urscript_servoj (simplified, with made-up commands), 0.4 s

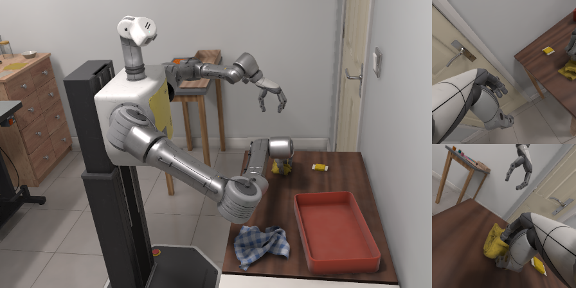R joints 60 30 -73 108 60 -39 5, 535 135 803, 3 24 -97, 10 97 24, 26, tips 14 24 134, 25 66 136, 7 66 135, -12 66 131. L joints -3 76 2 140 53 -74 49, 485 421 922, 0 0 -100, -100 0 0, 51, tips 13 -17 134, 25 -84 135, 7 -85 135, -11 -85 131. Torso joints 651. Base. Camera 553 -1283 1681, -17 86 -47, 99 15 -8
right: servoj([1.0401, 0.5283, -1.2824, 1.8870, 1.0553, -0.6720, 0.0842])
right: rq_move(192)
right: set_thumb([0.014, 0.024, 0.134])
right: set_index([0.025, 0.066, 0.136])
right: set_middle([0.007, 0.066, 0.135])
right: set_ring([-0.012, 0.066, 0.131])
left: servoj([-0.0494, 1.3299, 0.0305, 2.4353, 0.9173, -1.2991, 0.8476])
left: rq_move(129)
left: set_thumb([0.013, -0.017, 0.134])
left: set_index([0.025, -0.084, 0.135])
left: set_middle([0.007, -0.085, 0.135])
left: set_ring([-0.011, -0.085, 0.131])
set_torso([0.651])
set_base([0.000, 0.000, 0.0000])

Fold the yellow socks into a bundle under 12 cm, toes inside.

right: servoj([1.0339, 0.5135, -1.2859, 1.8690, 1.0505, -0.6642, 0.0798])
right: rq_move(245)
right: set_thumb([0.015, 0.033, 0.134])
right: set_index([0.024, 0.058, 0.136])
right: set_middle([0.007, 0.059, 0.135])
right: set_ring([-0.012, 0.057, 0.131])
left: servoj([-0.0472, 1.3306, 0.0297, 2.4339, 0.9191, -1.2993, 0.8473])
left: rq_move(128)
